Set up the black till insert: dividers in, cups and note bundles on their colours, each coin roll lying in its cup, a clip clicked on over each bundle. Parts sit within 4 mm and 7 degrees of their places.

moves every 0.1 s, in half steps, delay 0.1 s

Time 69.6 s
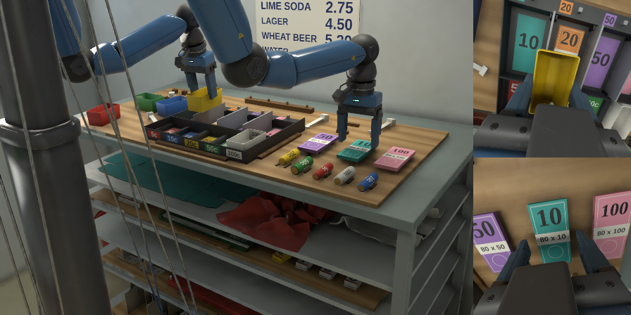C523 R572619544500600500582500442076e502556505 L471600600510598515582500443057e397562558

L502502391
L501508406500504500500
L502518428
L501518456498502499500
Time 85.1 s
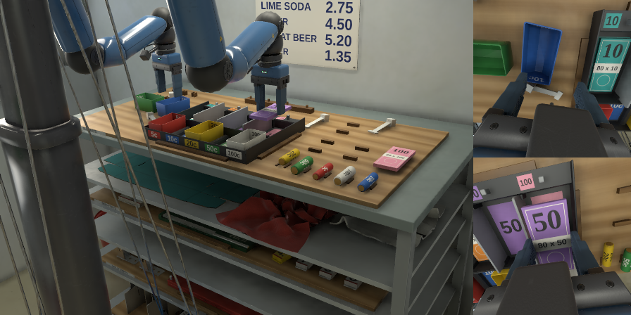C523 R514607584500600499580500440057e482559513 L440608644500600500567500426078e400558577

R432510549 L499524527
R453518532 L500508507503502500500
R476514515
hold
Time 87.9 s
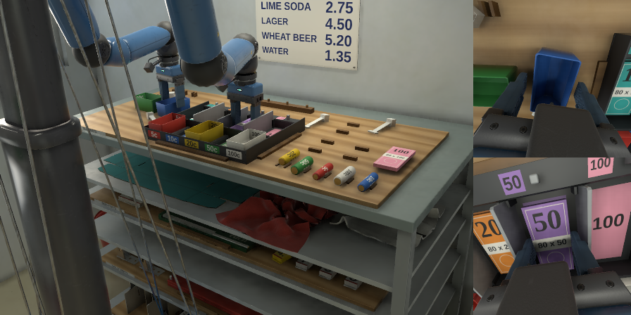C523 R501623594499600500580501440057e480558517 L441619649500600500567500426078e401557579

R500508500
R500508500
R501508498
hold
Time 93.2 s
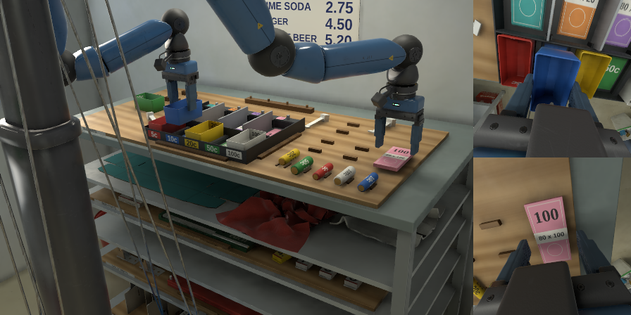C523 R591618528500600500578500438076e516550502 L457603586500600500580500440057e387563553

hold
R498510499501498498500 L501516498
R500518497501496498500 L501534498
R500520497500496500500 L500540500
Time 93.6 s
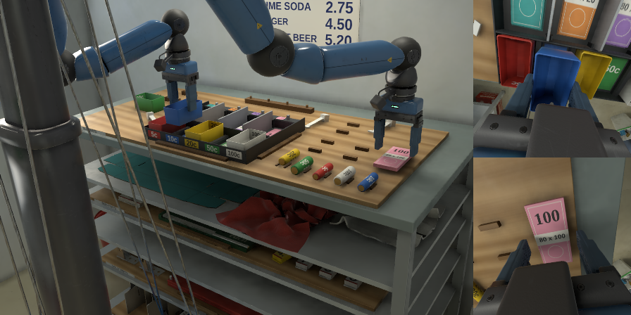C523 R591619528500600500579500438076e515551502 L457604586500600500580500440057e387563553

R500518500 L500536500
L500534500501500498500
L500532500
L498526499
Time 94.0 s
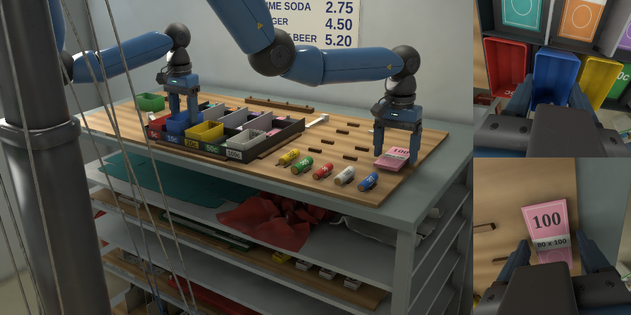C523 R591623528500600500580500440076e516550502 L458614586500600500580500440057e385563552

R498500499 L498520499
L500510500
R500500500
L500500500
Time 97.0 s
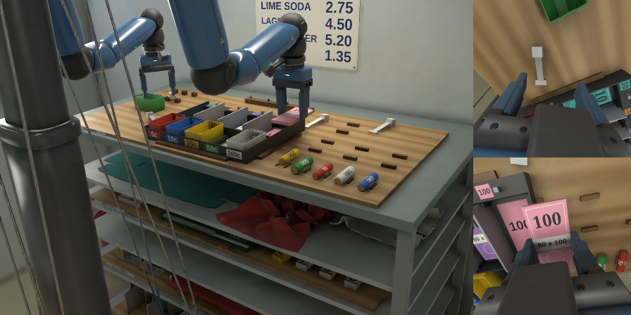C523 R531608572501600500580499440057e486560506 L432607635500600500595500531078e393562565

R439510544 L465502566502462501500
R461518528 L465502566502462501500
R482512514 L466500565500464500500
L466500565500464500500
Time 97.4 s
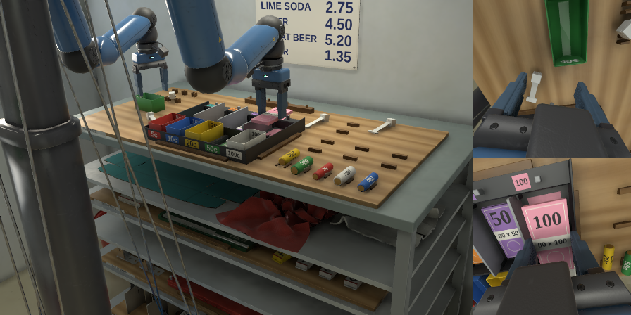C523 R519610580500600500580500440057e483560509 L423607651500600499580500559078e395559577

L470502560502462501500
R501500498 L473504552502464501500
L480516540500476500500
L484526528500490500500
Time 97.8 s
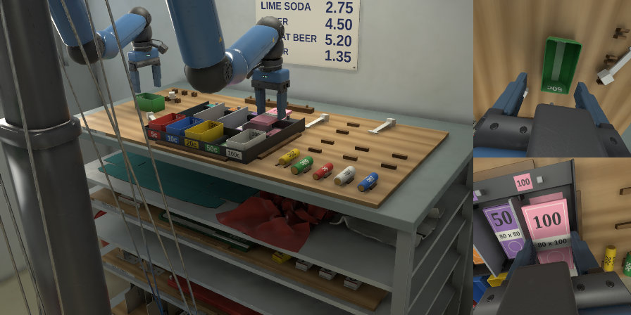C523 R519610580500600500580500440057e483560509 L417609663500600499563501577078e395556587

L492520514
hold
hold
hold
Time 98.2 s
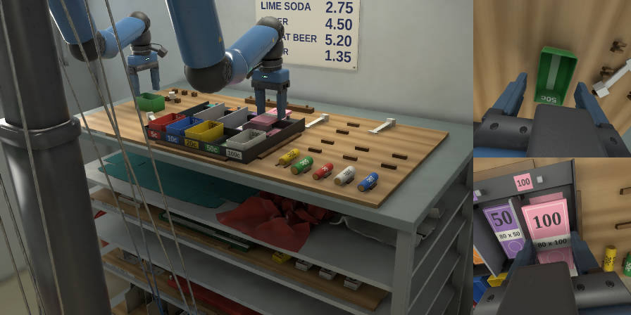C523 R519611580500600500580500440057e483560509 L416612665500600499563501578078e395555588

hold
L498500499500498500500
R500508500 L503508500500500500500
R501524498 L507520500
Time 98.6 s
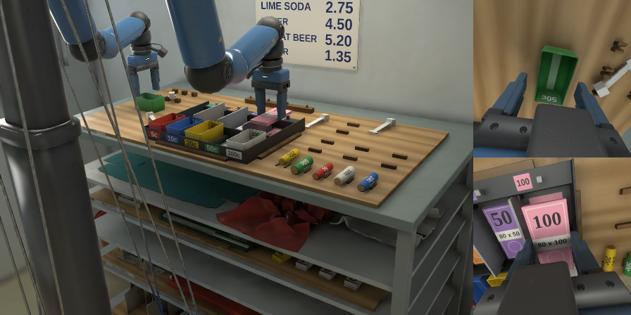C523 R519611580500600500580500440057e483560509 L417612665500600500562501578078e395555588

R501536498 L507528500
R501538498 L504530501
R500534500 L500522500
R499530502
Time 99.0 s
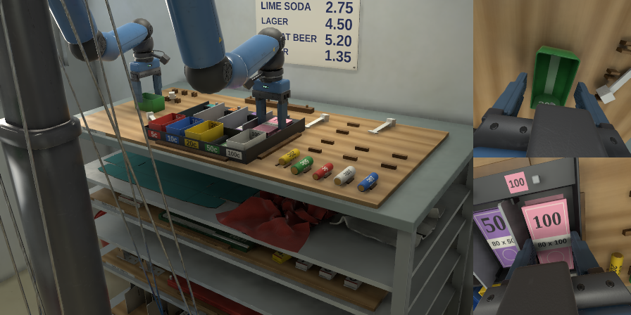C523 R519618580500600500580500440057e483560509 L418618665500600499563501578078e396555588

R497528500
R497524500
R498516499
R500506500
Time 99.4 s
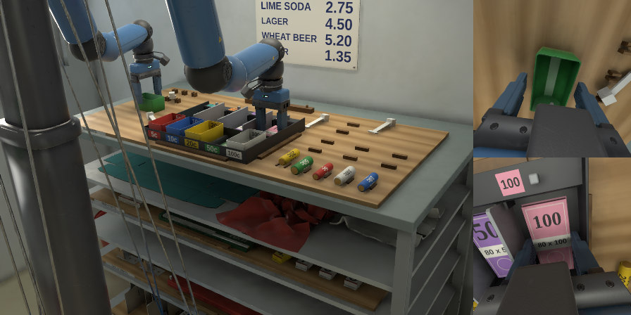C523 R519624580500600500580500440057e483560509 L417618665500600500563501578078e396555588

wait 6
R500502500
hold
hold
R500500500
hold
hold
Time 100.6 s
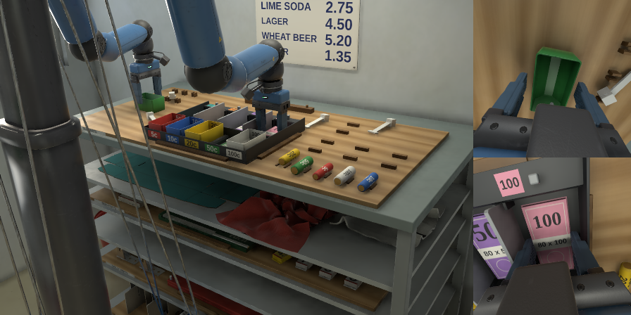C523 R519625580500600500580500440057e483560509 L417618665500600500563501578078e396555588

hold
R500500500500500500510 L500500500501502498476
R500500500500500500503
L500500500500500500500
hold
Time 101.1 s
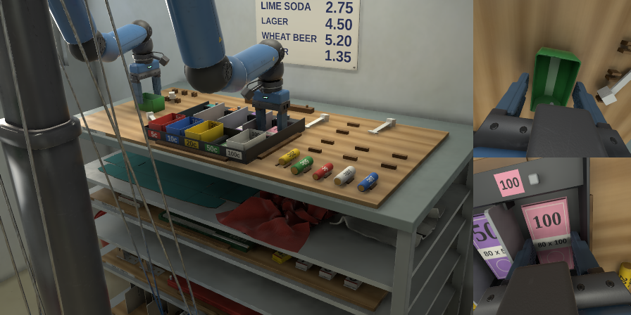C523 R519625580500600500580500440059e483560509 L417619665500600500563500577058e396555588

hold
hold
R500494500 L500488500500500500496
R501480498 L500462500
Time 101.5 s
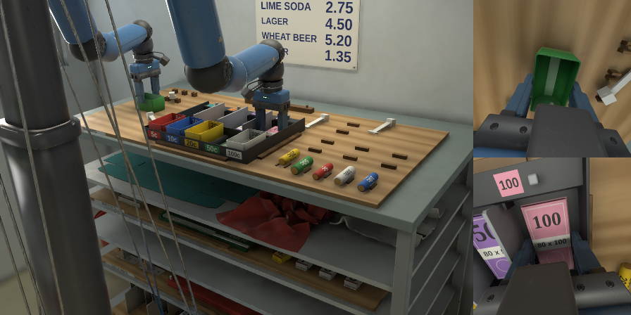C523 R519625580500600500580500440060e483560509 L418618665500600500563500578057e396555588

R502462497 L502438494
R502442497 L512420481
R507430488 L520424467500504500500
R519428469 L526452459500518500500
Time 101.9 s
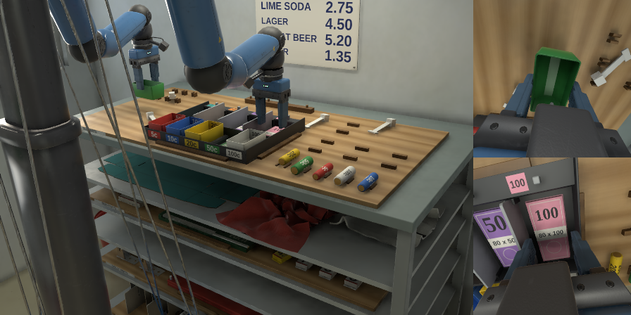C523 R520615580500600500580500440060e483560509 L419604663500600500563499577057e396556587

R533444447 L536480449499530502500
R545472428 L547494435499534502500
R553494414500500500474 L554500423500536500500
R553504410 L556500417500536500500
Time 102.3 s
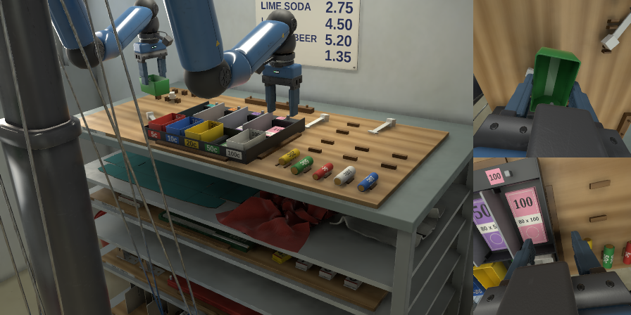C523 R527605567500600501580500440060e483561504 L428600650500600500579500562057e397558580

R552504409500502500500 L556498417498536499500
R553504410 L555500418498536499500
R555502411 L553502420498534499500
R552504412 L555502418500534500500
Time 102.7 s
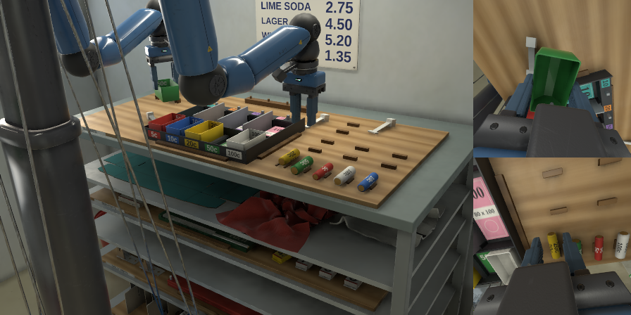C523 R541606545500600501579501439034e480562494 L442600629500600500594500535057e396561567

R554504413 L556500420500536500500
R555502411498502499500 L556498420498536499500
R556502410 L556500417498536499500
R555504411 L556500420498536499500
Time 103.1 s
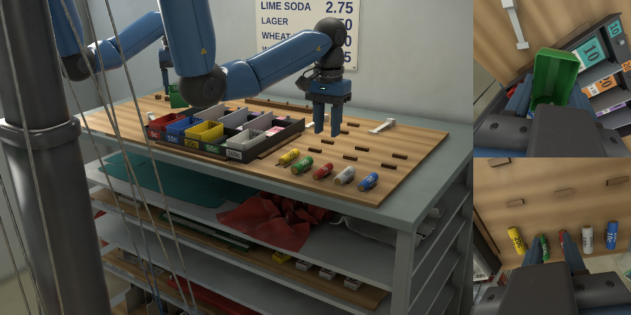C523 R551606528500600501579501439034e481562492 L452600614500600500599500511057e395562562

R555504411 L556500420498534499500
R555502411 L556500420500534500500
R550510418497502500500 L556500420500536500500
R544528433 L556500420498536499500
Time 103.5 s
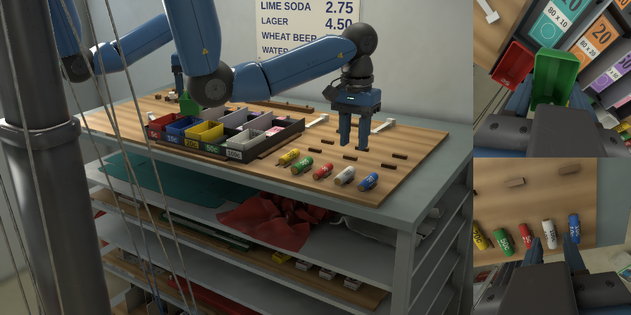C523 R563607508500600501579501438034e485562491 L465600595500600501599501484057e396562559

R531544453498500499500 L556500420498534499500
R515552477 L556500420498534499500
R504544495 L556500420498536499500
R499522502 L556500420500536500500
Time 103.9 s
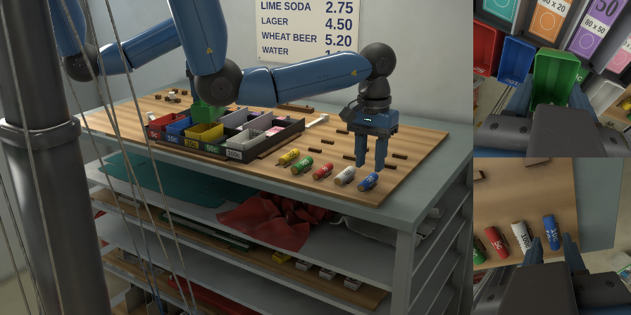C523 R568618500500600500579500438034e489561490 L479600575500600501589500455057e403561557

L549504429500532500500
R500500500 L532512454498520499500
L515516477498510499500
L506510492
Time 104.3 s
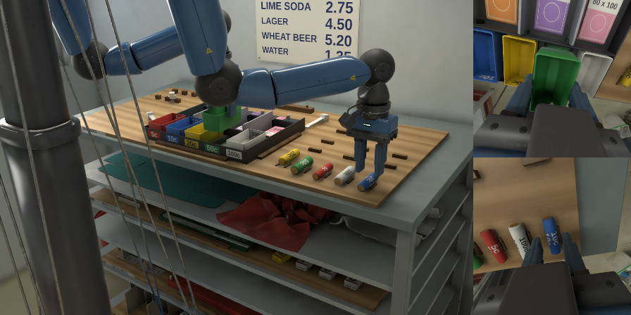C523 R568619500500600500579500438034e489561490 L486602564500600501580500441057e408560555

hold
hold
hold
R497512498500498500500 L500516500
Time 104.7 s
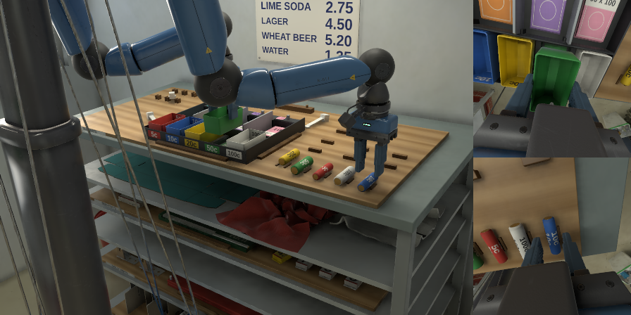C523 R568619500500600500578500438034e489561490 L486603564500600500580500440057e408560555

R496524495500496500500 L500532500
R497526498500496500500 L499538502
R500522500 L499536502
R500512500 L500534500
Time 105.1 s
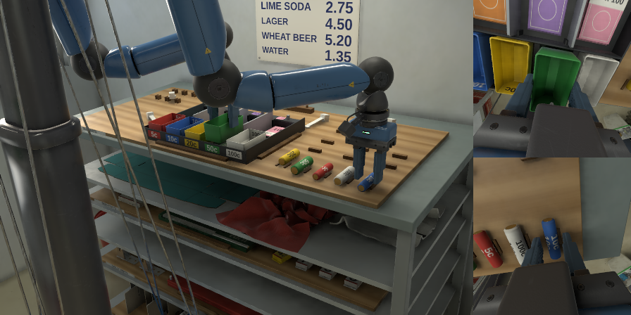C523 R568624499500600500580500440034e488561490 L486611564500600500580500440057e407560555

L500532500
L500526500
L500520500
L500510500
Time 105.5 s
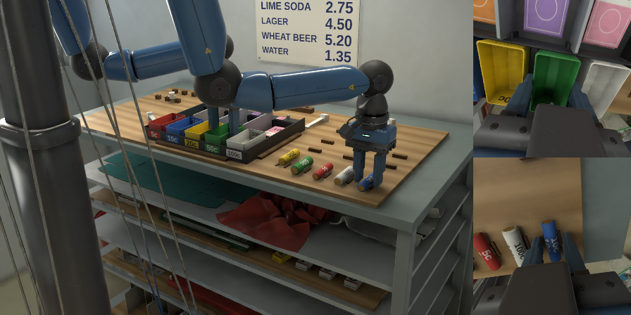C523 R568624499500600500580500440034e488561490 L487617564500600500580500440057e407560555

hold
L498500499
hold
R500500500500500500481 L498500499500500500510
L500500500500500500505
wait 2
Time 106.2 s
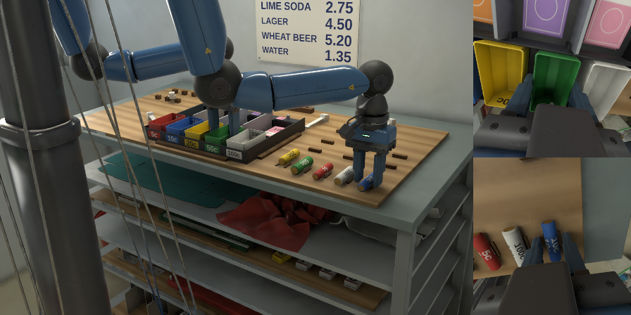C523 R568625499500600500580500440034e489561490 L487618564500600500580500440057e407560555

hold
hold
R500494500 L500494500
R500470500500500500494 L499468502
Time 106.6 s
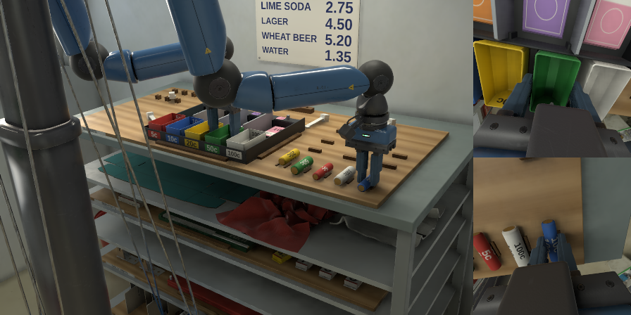C523 R568624499500600500580500440019e488561490 L487617564500600500580500440062e407560555

R498442503 L492442507
R483420512 L473442529500498500500
R466418525 L449456557500496500497
R442444544 L435476576500496500500
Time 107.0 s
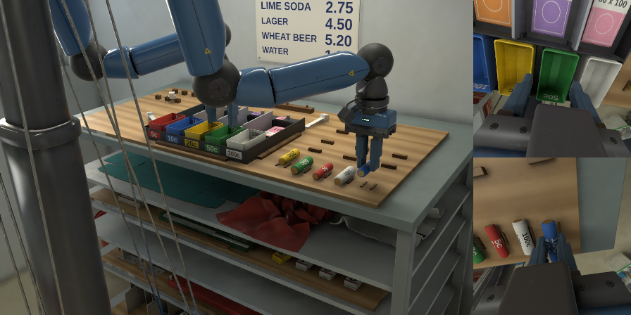C523 R567614500500600500580500440019e487562490 L484608567500600500580500440062e405561555

R422476559 L428494581499496502500
R415494566 L426502584499496502500
R415500566 L429502584502496501500
R418500565 L430502582502496501500
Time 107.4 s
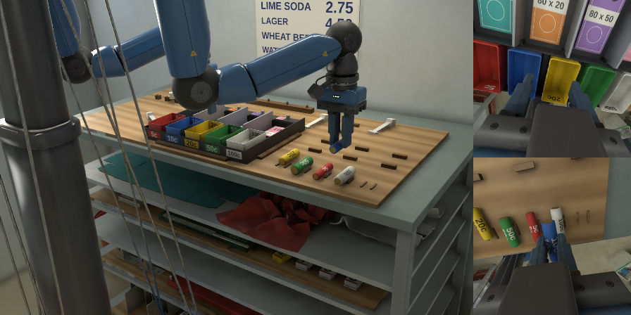C523 R552606512501600500580499440019e476563489 L469605584500600499582499443059e396562556

R418500565 L427502583502496501500
R415502566 L429500584502496501500
R414502567 L429500584502496501500
R414500567 L429502584502496501500
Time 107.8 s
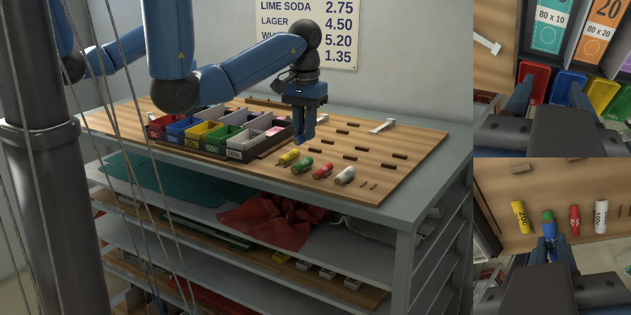C523 R533606526501600500580499440019e467563484 L454605602500600499584499446059e390563556

R414500567 L427502585502494501500
R415500566 L427502585
R416502567 L427502585502496501500
R416502567 L429502584502496501500
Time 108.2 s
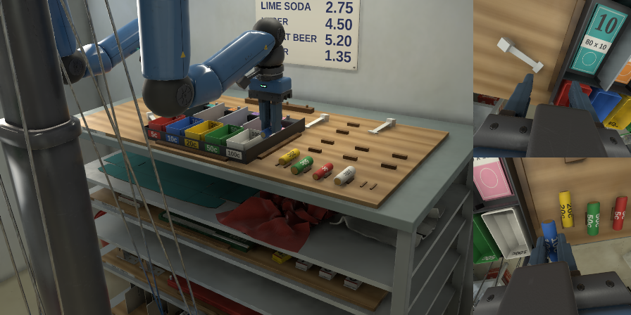C523 R512606543501600500580499440019e466562479 L436605623500600499586499449059e391563560

R414500567 L433500582502496501500
R414500567 L447500563502496501500
R415500569 L463500545
R415500569 L477500530
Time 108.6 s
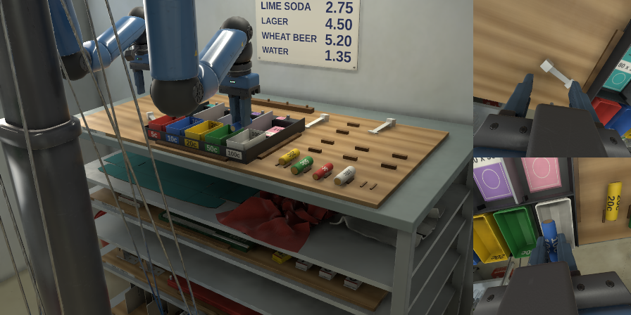C523 R496606556501600500580499440019e470563481 L424606637500600499587499451059e391562565

R415500566 L484500518
R415500566 L491500508
R415500569
R415500569
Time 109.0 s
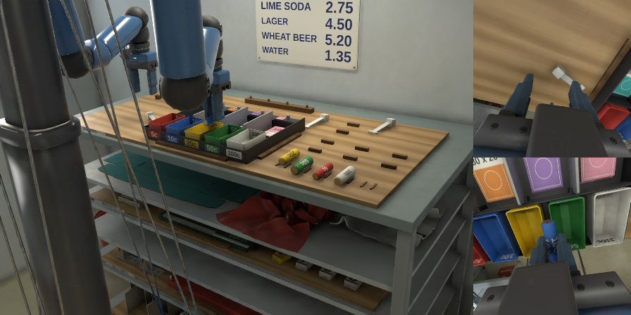C523 R475606572500600500580500440019e472563495 L420606641500600500587500451059e392561568

R418502565
R434510553
R454516538 L500500500
R475512519
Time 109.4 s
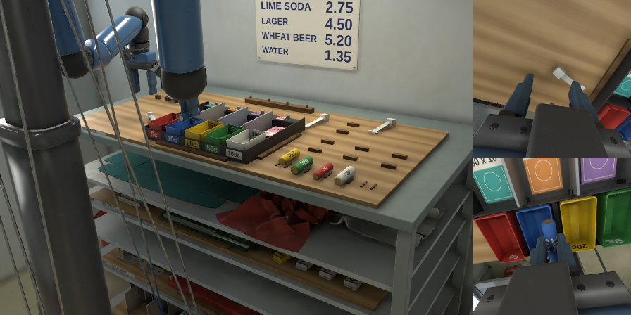C523 R461608583500600500580500440019e470561505 L420606642500600500587500451059e392561568

hold
hold
hold
R498518499
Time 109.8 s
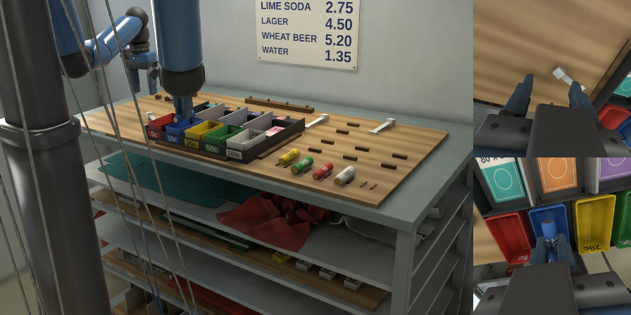C523 R457609586500600500580500440019e469561507 L420606641500600500587500451059e392561568

R498536499
R498540499
R500536500
R500528500
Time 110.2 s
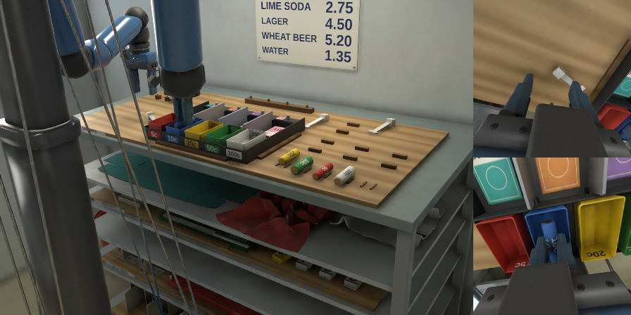C523 R457616586500600500580500440019e469561507 L420606642500600500587500451059e392561568

R500520500
R500510500
R500502500500500500510
R500500500500500500503
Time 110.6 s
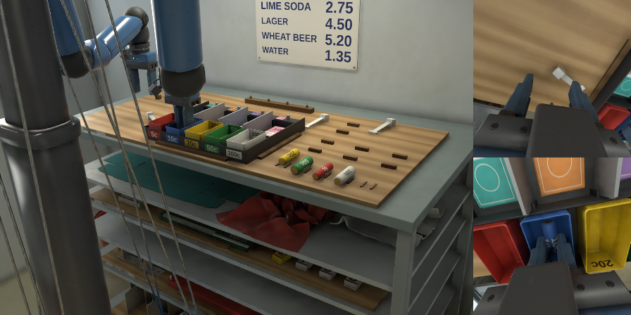C523 R457621586500600500580500440019e469561506 L420606642500600500587500451059e392561568

hold
hold
hold
hold
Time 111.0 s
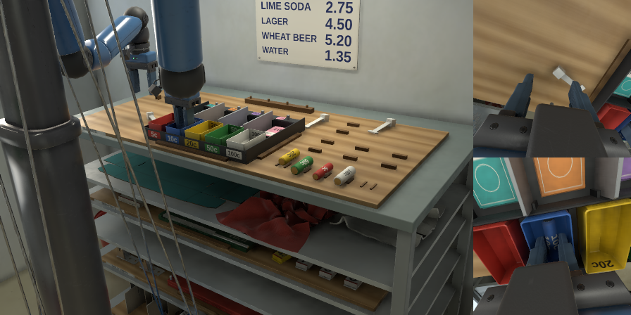C523 R457621586500600500580500440022e469561507 L420606641500600500587500451059e392561568

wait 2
R498478499
R501454498
R506434495 L500498500
R515426487
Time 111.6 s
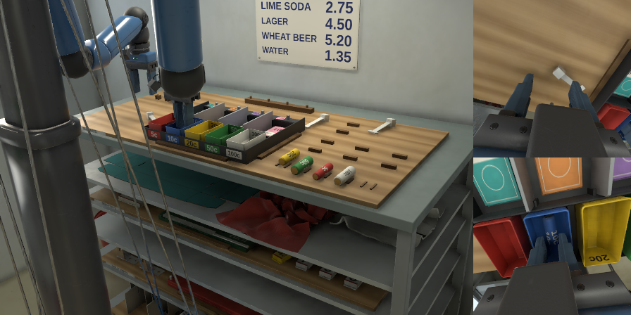C523 R457614586500600500580500440022e469561506 L420606642500600500587500451059e392561568

R542450464
R570480445498500499511
R582498435
R582502435
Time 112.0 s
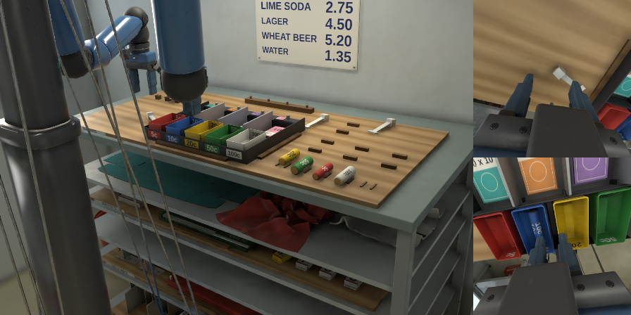C523 R468605577500600500580500440022e472563497 L420606642500600500587500451059e392561568

R582502435500498500500
R582502435
R581504436
R581504436
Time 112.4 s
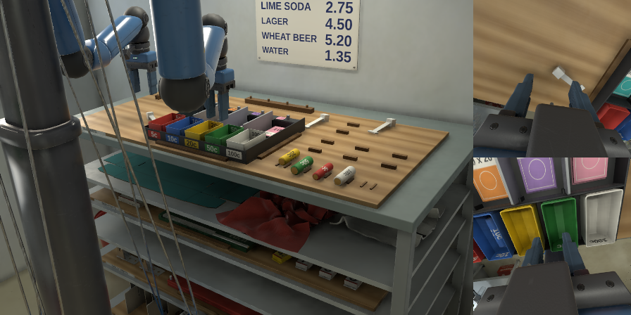C523 R484605564499600501581501441033e472563487 L420606641500600500587500451059e392561568

R582504435
R582504435
R582502435
R582502435498498499500
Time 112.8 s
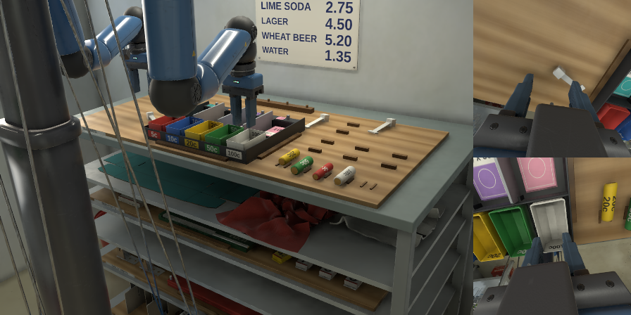C523 R502606550499600501581501441033e468563480 L420606642500600500587500451059e392561568

R584504436
R584504436
R582502435
R582502435
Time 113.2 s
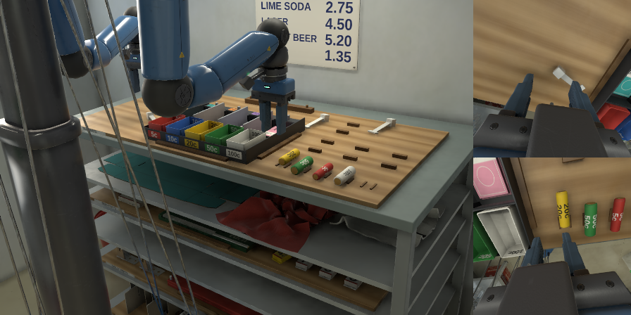C523 R522606534499600500581501441033e465563482 L420606642500600500587500451059e392561568

R585502434
R581506436500498497500
R570524448
R553544460
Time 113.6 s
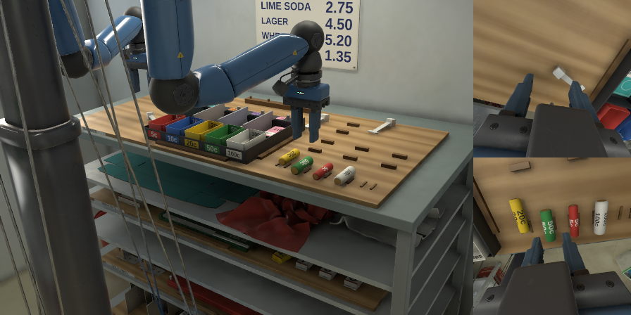C523 R540608520500600501582501442033e470563487 L420606642500600500587500451059e392561568

R530552477
R509550492
R500530500498500499500
R499510502
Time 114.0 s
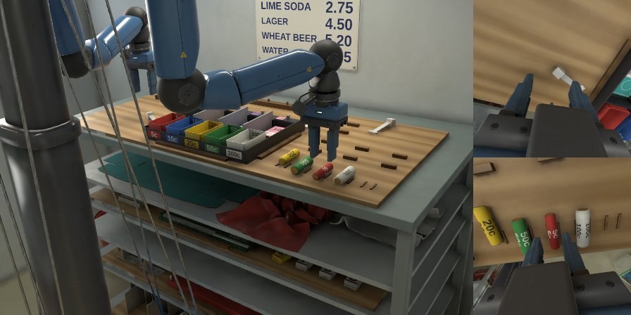C523 R545617516500600501582500442033e471563487 L420606642500600500587500451059e392561568

hold
hold
R501512498500504500500
R502524497500506500500
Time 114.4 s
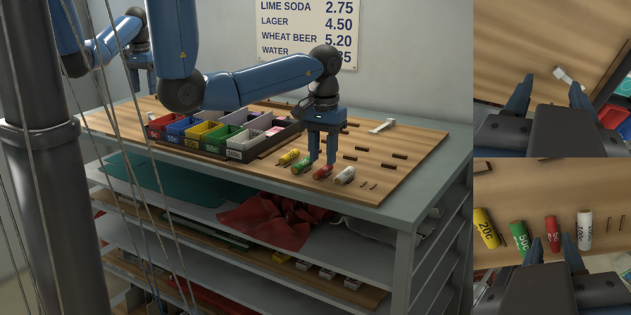C523 R545619517500600500581500442033e471563487 L420606642500600500587500451059e392561568

R500526497
R498522499
R500514500
hold
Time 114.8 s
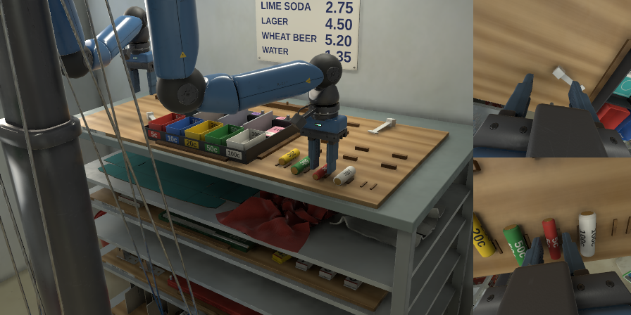C523 R545624516500600500580500440033e471563487 L420606642500600500587500451059e392561568

hold
hold
hold
R500498500500500500480
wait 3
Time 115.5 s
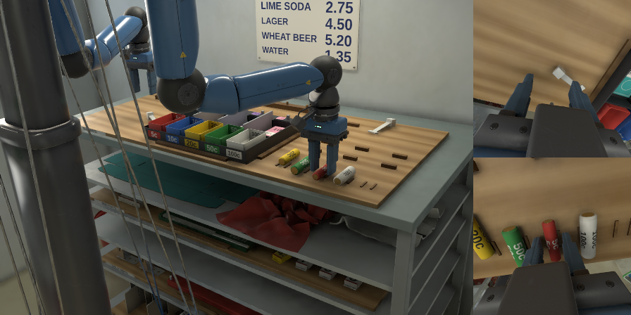C523 R545624516500600500580500440029e471563487 L420606642500600500587500451059e392561568

hold
hold
R498496499
R500470500500500500494
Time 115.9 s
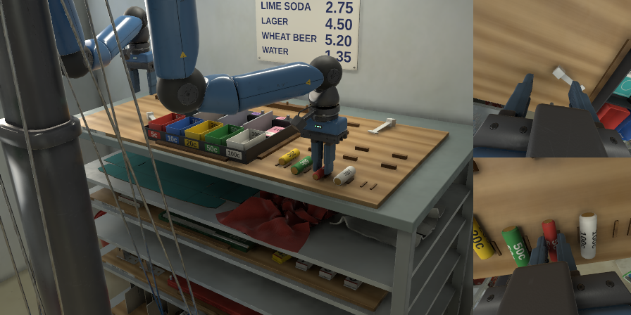C523 R545624516500600500580500440018e471563487 L420606642500600500587500451059e392561568

R499440502
R486420512
R466418525
R442444544
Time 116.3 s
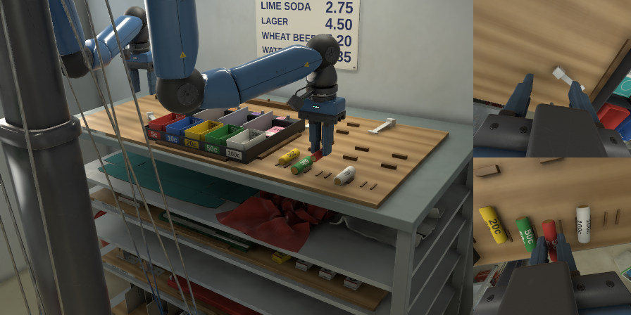C523 R542609519501600500580499440018e470563487 L420606642500600500587500451059e392561568

R422476559
R415494566
R414500567
R412502569
